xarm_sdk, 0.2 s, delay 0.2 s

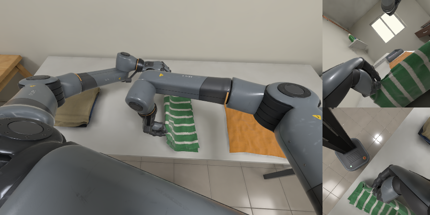R 332 91 953, 23 -71 -66, -20 63 -75, 0, tips 16 46 120, 24 58 124, 6 58 124, -13 54 121. L 601 183 953, 19 -55 -82, -25 78 -58, 0, tips 18 -42 122, 24 -58 124, 6 -56 123, -13 -52 121. Base. Head 21 57. Camera 115 25 1486, 50 19 -84, 35 -94 0
right.set_servo_cartesian([332.0, 91.1, 953.3, -131.4, 0.3, -162.1])
right.set_gripper_position(0)
right.move_thumb(16.2, 45.6, 120.5)
right.move_index(24.5, 57.9, 124.1)
right.move_middle(5.6, 57.6, 124.0)
right.move_ring(-13.2, 53.5, 120.7)
left.set_servo_cartesian([600.8, 182.8, 952.8, -144.7, 0.6, -162.0])
left.set_gripper_position(0)
left.move_thumb(17.6, -41.9, 121.5)
left.move_index(24.4, -57.6, 124.5)
left.move_middle(5.6, -56.4, 123.4)
left.move_ring(-13.0, -52.0, 120.5)
base.move(0.0, 0.0, 0.0)
head.move(20.7, 57.3)

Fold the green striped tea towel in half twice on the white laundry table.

right.set_servo_cartesian([341.4, 61.2, 992.9, -127.9, 0.2, -162.1])
right.move_thumb(20.4, 63.7, 111.3)
right.move_index(23.5, 42.9, 118.0)
right.move_middle(5.6, 50.6, 120.9)
right.move_ring(-13.3, 53.8, 120.7)
left.set_servo_cartesian([612.1, 153.4, 993.7, -148.6, 0.9, -162.1])
left.move_thumb(20.5, -63.1, 111.6)
left.move_index(23.4, -42.7, 117.9)
left.move_middle(5.6, -50.2, 120.6)
left.move_ring(-13.2, -52.7, 120.5)
base.move(0.1, 0.0, 0.0)
